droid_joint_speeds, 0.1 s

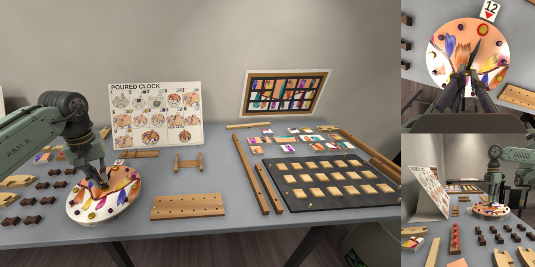R joints -92 107 79 100 -109 -98 -34, 603 305 958, 0 0 -100, 39 -92 0, 9. Torso joints 613. Base. Camera 245 -2 1362, 83 -2 -55, -2 -100 0

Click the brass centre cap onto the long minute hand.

[0.00, -0.01, 0.01, 0.01, 0.01, 0.01, 0.00, 1.00, 0.000, 0.000, 0.000, 0.00]
